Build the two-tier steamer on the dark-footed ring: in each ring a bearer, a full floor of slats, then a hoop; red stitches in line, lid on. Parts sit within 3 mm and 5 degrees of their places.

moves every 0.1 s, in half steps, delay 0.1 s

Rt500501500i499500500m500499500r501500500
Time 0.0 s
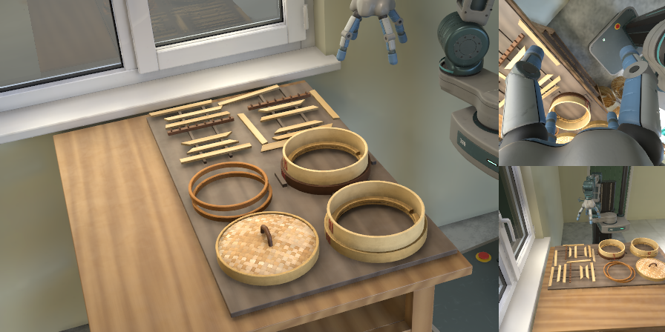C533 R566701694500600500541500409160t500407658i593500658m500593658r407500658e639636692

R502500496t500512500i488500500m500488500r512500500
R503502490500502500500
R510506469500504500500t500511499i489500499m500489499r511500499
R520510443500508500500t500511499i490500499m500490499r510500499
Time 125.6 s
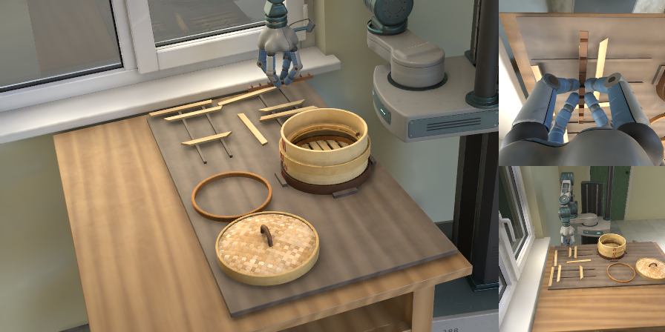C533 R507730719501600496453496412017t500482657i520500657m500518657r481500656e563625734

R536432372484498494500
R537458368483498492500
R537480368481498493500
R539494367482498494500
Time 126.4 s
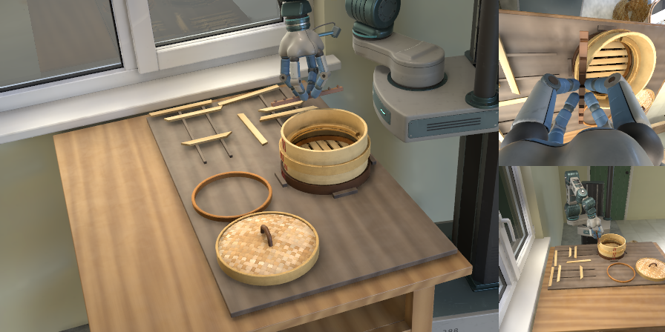C533 R522717664507596474454480413017t500482657i520500657m500519657r481500656e564622726

R532508388484498494500
R528516412486498495500
R516520442
R508518469494500500500
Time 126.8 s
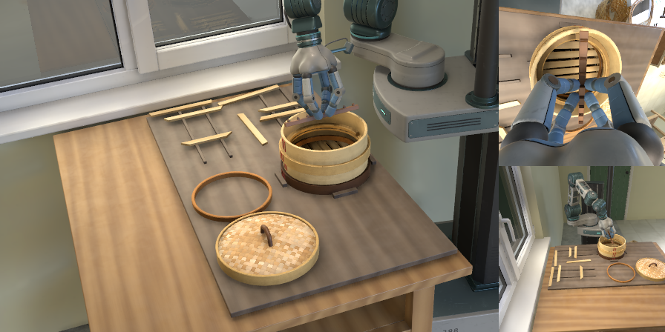C533 R529719642511593466455474415017t500482657i520500657m500519657r481500656e558624717

R503510489
hold
hold
hold
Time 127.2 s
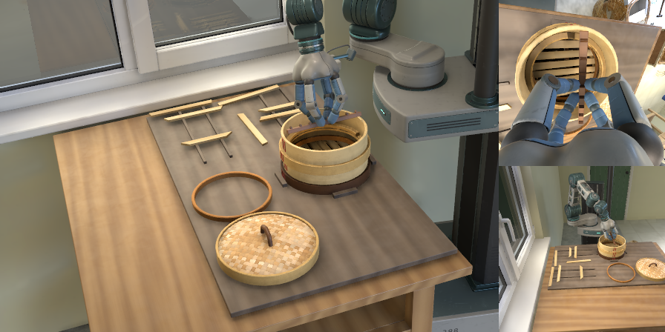C533 R529721639511593464454473415017t500482657i520500657m500519657r481500656e556625714

hold
R500506500
R498514501
R499524502
R499530502
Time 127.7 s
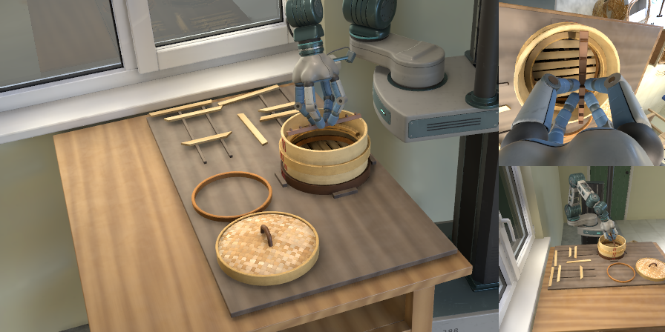C533 R529722640511593464454472415017t500482657i520500657m500519657r481500656e556625714

R500530500
R500526500
R500524500
R500522500
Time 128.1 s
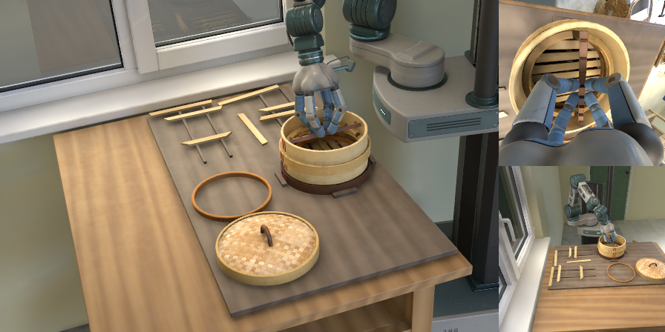C533 R529729640511593464454472415017t500482657i520500657m500519657r481500656e554626711

R500520500
R500516500
R500512500
R501508502
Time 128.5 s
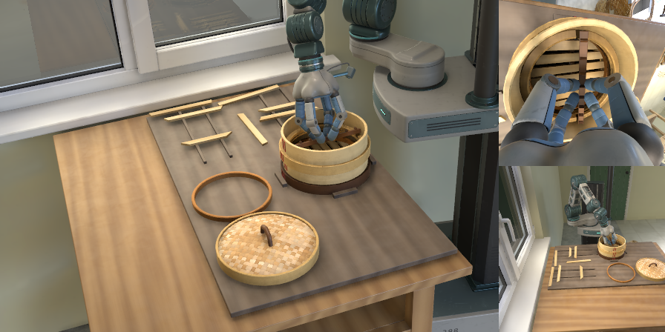C533 R529733640511593464454473415017t500482657i520500657m500519657r481500656e552627709

R499504504
hold
R499500504502500499500
R499502502506500500500
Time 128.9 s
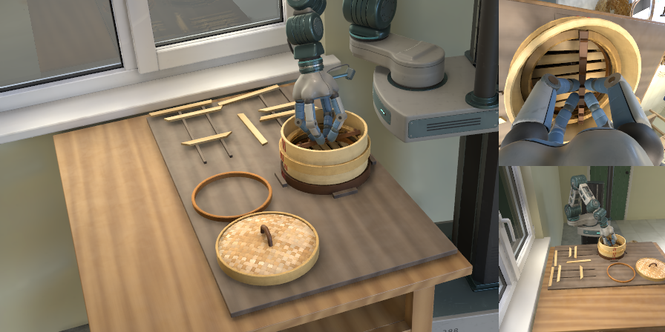C533 R529733640511593464454472415017t500482657i520500657m500519657r481500656e552627709

R499502498520500505500
R502504493534500512500
R503504489539500512500
R503504489534500512500
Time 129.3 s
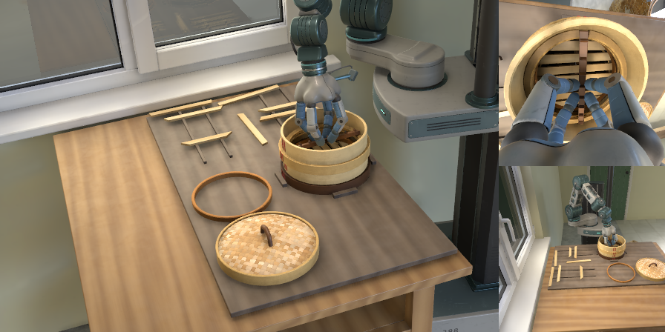C533 R529734640506598481456485412017t500482657i520500657m500519657r481500656e552627705

R503504489527500509500
R504504491523500508500t500504498m501491495r506500497
R503504495
hold
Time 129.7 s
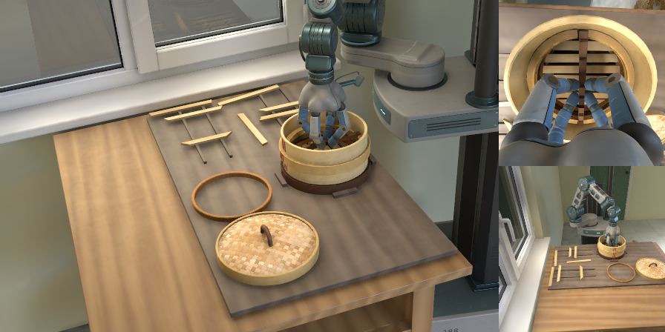C533 R529735639500600500456500410017t500482657i519500657m500518657r481500656e551629695

hold
R499500502
R498500501
hold
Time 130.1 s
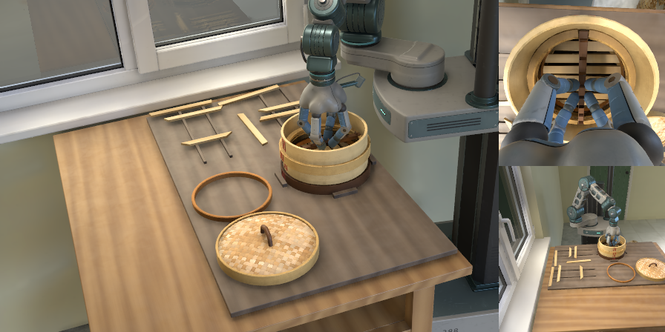C533 R529735639500600500456500410017t500482657i519500657m500518656r481500656e551629694

hold
hold
R502500501
hold
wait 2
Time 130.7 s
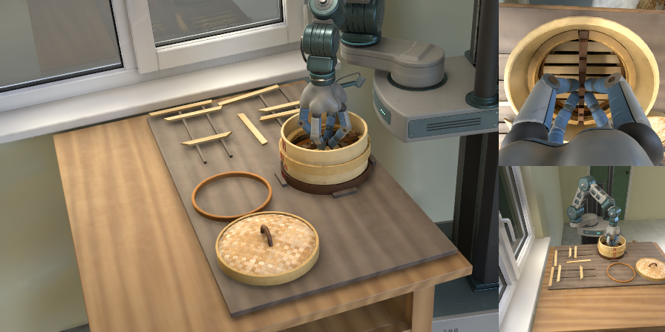C533 R529735639500600500456500410017t500482657i519500657m500518656r481500656e551629694

Rt500502499i496500498m500496498r503500499
Rt500499500i501500500m500499500r501500500
Rt500498500i502500500m500502500r498500500
Rt500496500i504500500m500504500r496500500
Rt500492500i507500500m500507500r492500500
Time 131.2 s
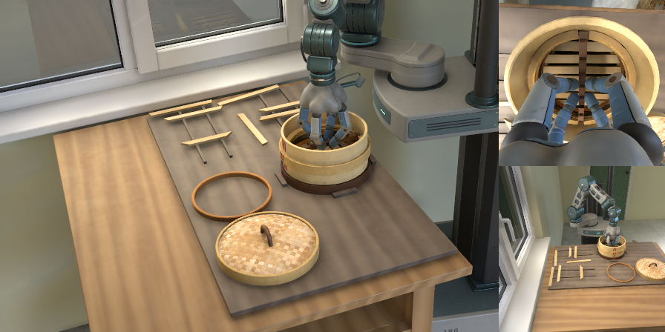C533 R529735639500600500456500410021t500480657i521500657m500520657r479500657e551629694

Rt500492500i507500500m500508500r492500500
Rt500495501i504500501m500505501r496500501
hold
hold
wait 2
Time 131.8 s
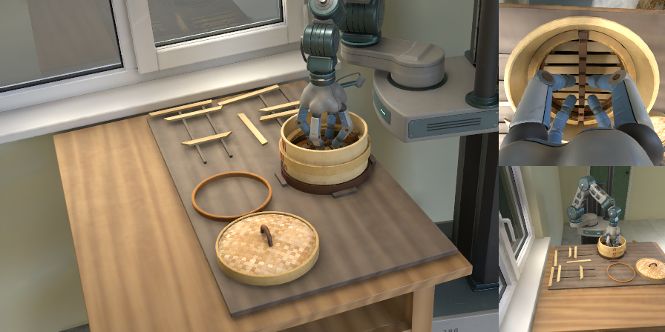C533 R529735639500600500456500410037t500472658i528500658m500528658r472500658e551629694

R500490500
R501478502
R500454508
R494434518
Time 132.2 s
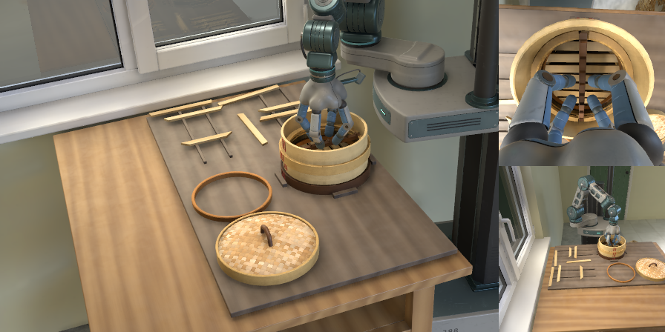C533 R529732639500600500456500410037t500472658i528500658m500528658r472500658e552628695

R486426547
R478434578502502499500
R469458610
R464482628
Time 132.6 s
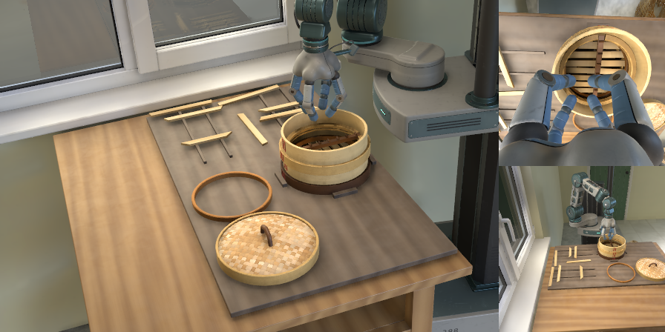C533 R526718651500600499455499410037t500472658i528500658m500528658r472500658e556624708

R460496637502502499500
R460502637
R460518637
R460538637500502500500
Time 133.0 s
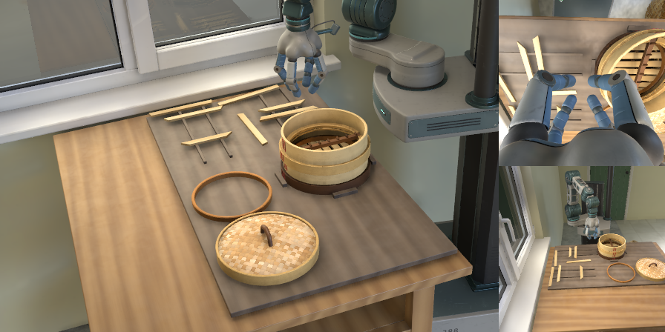C533 R518717680500600500455500411037t500472658i528500658m500528658r472500658e564622724

R460560637
R463574632502502501500
R467576617502502501500e468514513
R472570595e462520514
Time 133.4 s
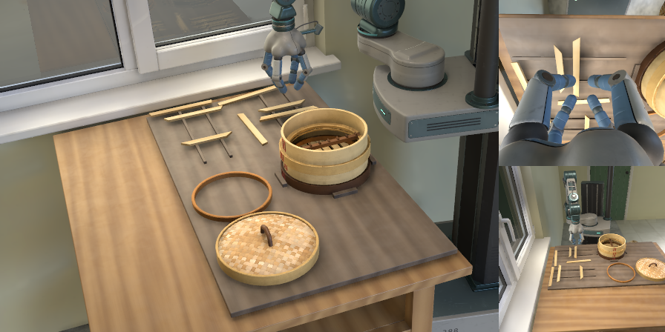C533 R510730709501600500453500411037t500472658i528500658m500528658r472500658e565623730

R481548561
R489526530
R496510509
hold
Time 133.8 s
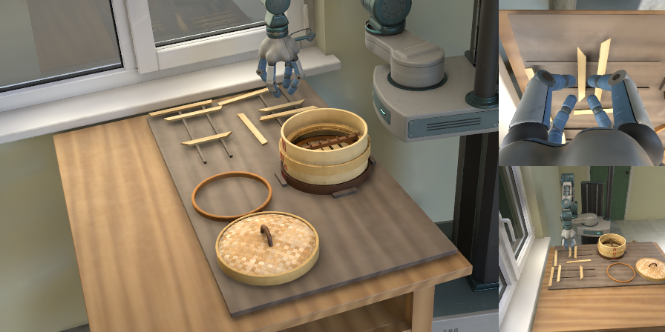C533 R507739720500600500453500412037t500472658i528500658m500528658r472500658e559626732

hold
hold
hold
hold
R499506498
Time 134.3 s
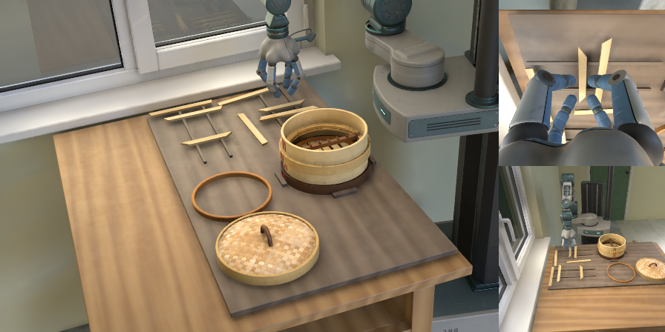C533 R507739720500600500453500412037t500472658i528500658m500528658r472500658e559626732

R499512498
R499524498
R501536498
R501542498
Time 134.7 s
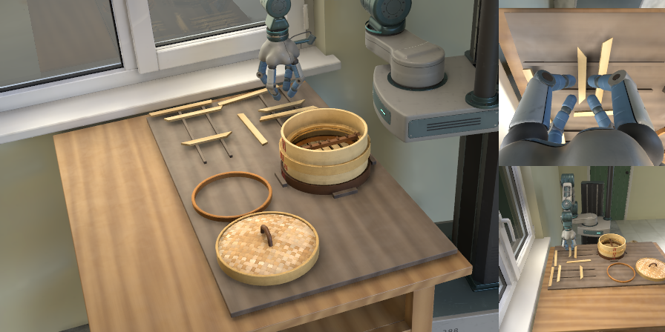C533 R507742720500600500453500412037t500472658i528500658m500528658r472500658e557626732

R500540500
R501530502
R500516500
R500506500
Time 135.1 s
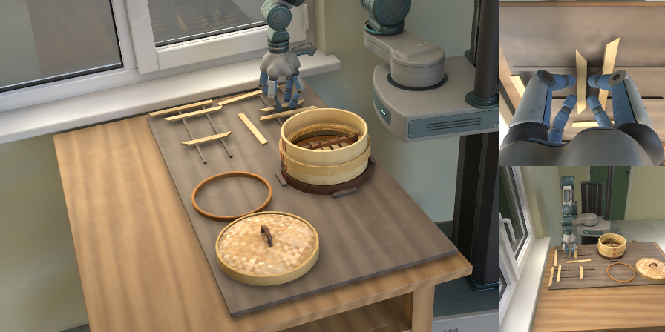C533 R507750720500600500453500412037t500472658i528500658m500528658r472500658e551629730

hold
hold
hold
Rt500506500i494500500m500494500r505500500
hold
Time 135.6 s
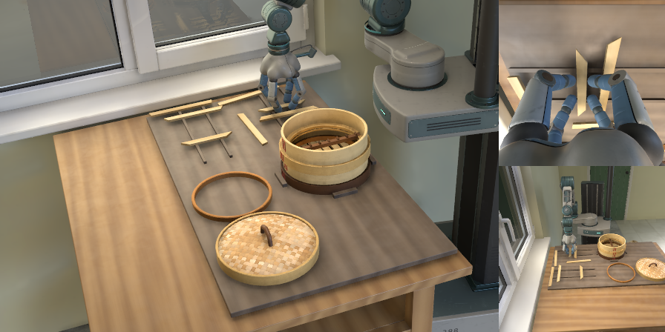C533 R507751720500600500453500412037t500472658i528500658m500528658r472500658e551629730

Rt500506500i494500500m500494500r505500500
Rt500502499i498500499m500498499r501500499
Rt500504498i494500497m500494497r505500497
Rt500507496i490500495m500490495r510500495
Rt500505498i492500497m500492497r508500497
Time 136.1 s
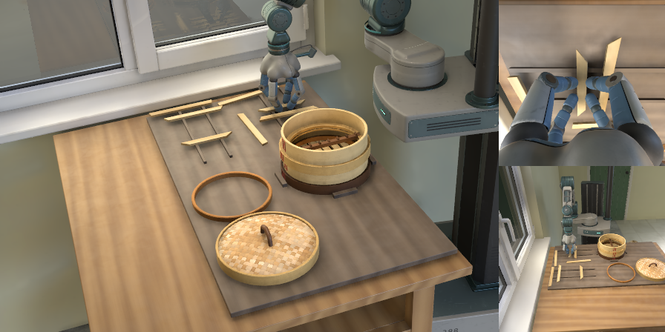C533 R507751720500600500453500412025t500478657i522500657m500522657r477500657e551629730

Rm500495498r505500499
Rt500502499i496500498m500496498r504500498
Rt500502499i495500498r505500498
hold
R500500500
R499494498
R501478489498506501500
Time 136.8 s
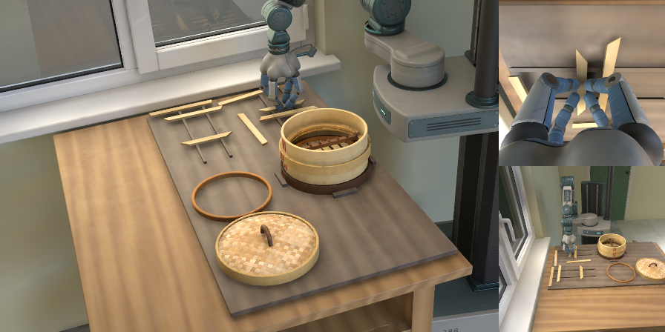C533 R507750720500600500453500412018t500481656i518500656m500518655r481500655e551629730

R505452472497516503500
R508424444493530504500
R509404411487544506500
R511398387484558509500
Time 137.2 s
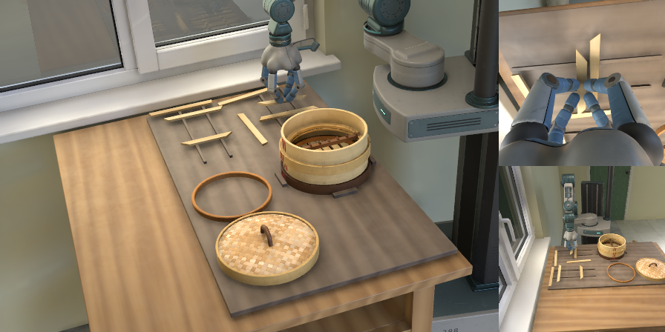C533 R508741714498600497443497418018t500481656i518500656m500518655r481500655e558625730

R515400372482566509500
R518414365480568510500
R517438363480570510500
R517464363479570508500
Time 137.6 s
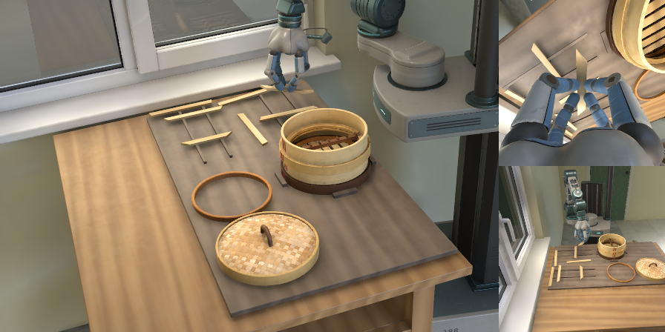C533 R510720688487598488414483453018t500481656i518500656m500518655r481500655e571622731

R517484363479570508500
R517494363480570510500e466506437
R518500365480570511500
R517506377482564511500
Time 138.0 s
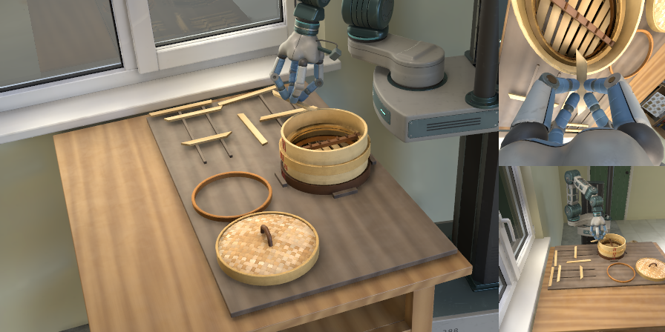C533 R513715659474595485404474504018t500481656i518500656m500518655r481500655e565622723

R511512396484552509500
R509518427487538506500
R506516461493522504500
R502512483
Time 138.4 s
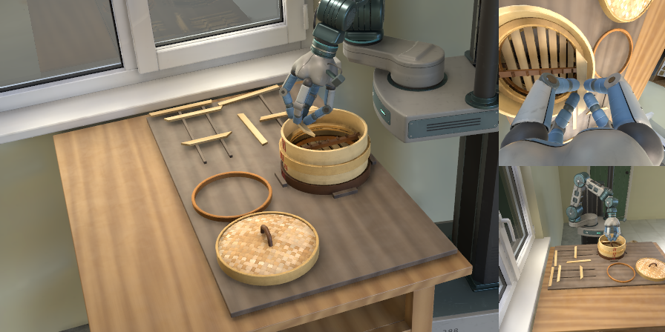C533 R515717637463592487415471543018t500481656i518500656m500518655r481500655e560625704

R498506494498502501500
R500502500
hold
hold
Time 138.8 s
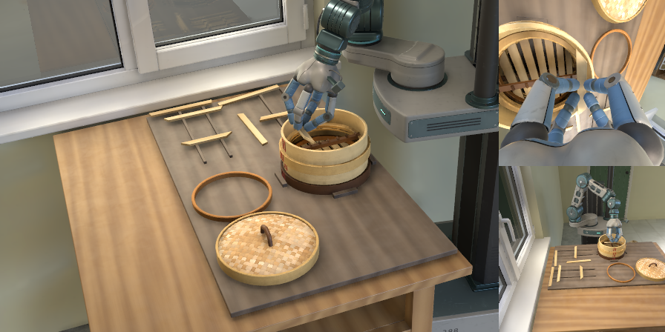C533 R516719634461591488417471547018t500481656i518500656m500518655r481500655e560626701

hold
R500502500
R500506500500502500500
R500516500
R500526500500502500500
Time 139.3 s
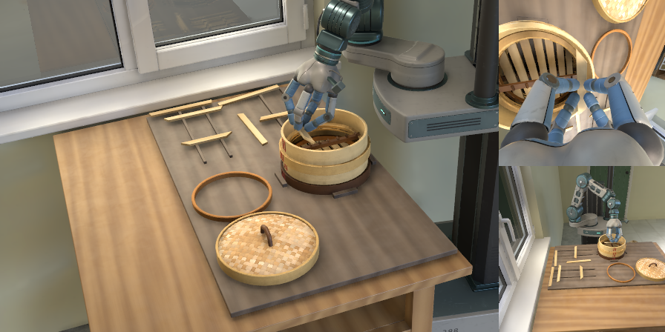C533 R516720635461591488417471547018t500481656i518500656m500518655r481500655e560626701

R496534499
R491538498
R493538498
R496532499
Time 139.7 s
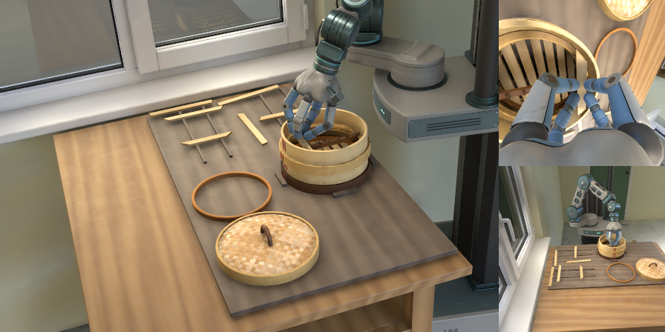C533 R515726634461591488417471548018t500481656i518500656m500518655r481500655e559627697

R498520501
R498510501
hold
hold
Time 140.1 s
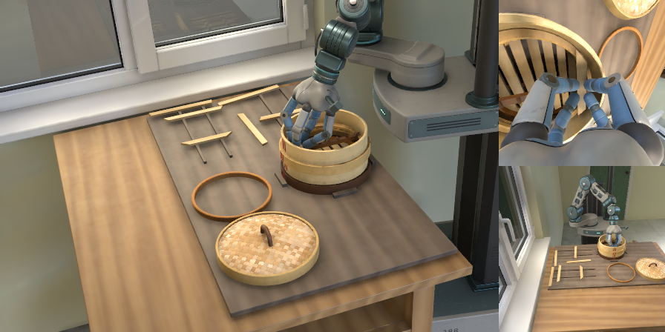C533 R514731634461591488417471548018t500481656i518500656m500518655r481500655e558628695

hold
Rt500501499i497500498r503500498
Rt500497500i502500500m500502500r498500500
Rt500493502i508500502m500508502r493500502
Rt500491502i510500502m500510502r491500502
hold
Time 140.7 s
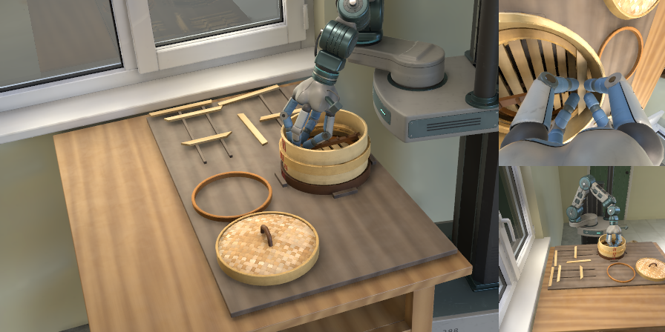C533 R514731634461591488417471548023t500478656i520500656m500520656r479500656e558629695

hold
hold
hold
R502490501
